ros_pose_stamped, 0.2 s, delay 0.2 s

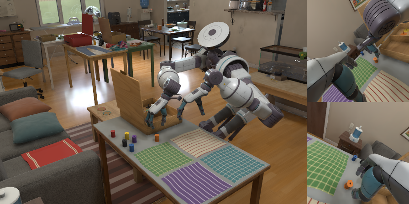R 750 461 111, -2 -1 -100, 99 16 -2, 48, tips 21 24 153, 30 92 155, 5 92 155. L 582 595 219, 0 0 -100, -100 0 0, 119, tips 21 13 152, 30 -130 154, 6 -130 154. Base. Camera 1130 1917 915, -22 -89 -40, -97 25 -3
right_pose: {position: {x: 0.7499, y: 0.4615, z: 0.1109}, orientation: {x: -0.647, y: -0.762, z: 0.009, w: 0.004}}
right_gripper: {position: 0.0478}
right_thumb: {thumb_x: 0.0208, thumb_y: 0.0238, thumb_z: 0.1531}
right_index: {index_x: 0.0302, index_y: 0.0921, index_z: 0.1548}
right_middle: {middle_x: 0.0054, middle_y: 0.0920, middle_z: 0.1545}
left_pose: {position: {x: 0.5825, y: 0.5947, z: 0.2185}, orientation: {x: 0.707, y: -0.707, z: -0.001, w: 0.000}}
left_gripper: {position: 0.1190}
left_thumb: {thumb_x: 0.0214, thumb_y: 0.0135, thumb_z: 0.1519}
left_index: {index_x: 0.0299, index_y: -0.1296, index_z: 0.1536}
left_middle: {middle_x: 0.0057, middle_y: -0.1301, middle_z: 0.1545}
base: {forward: 0.0000, left: 0.0000, turn_left: 0.000}

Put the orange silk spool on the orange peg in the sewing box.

right_pose: {position: {x: 0.7594, y: 0.4679, z: 0.0586}, orientation: {x: -0.649, y: -0.761, z: 0.000, w: 0.001}}
right_gripper: {position: 0.0461}
right_thumb: {thumb_x: 0.0209, thumb_y: 0.0248, thumb_z: 0.1531}
right_index: {index_x: 0.0301, index_y: 0.0918, index_z: 0.1548}
right_middle: {middle_x: 0.0054, middle_y: 0.0910, middle_z: 0.1545}
left_pose: {position: {x: 0.5827, y: 0.5943, z: 0.2188}, orientation: {x: 0.707, y: -0.707, z: 0.000, w: 0.000}}
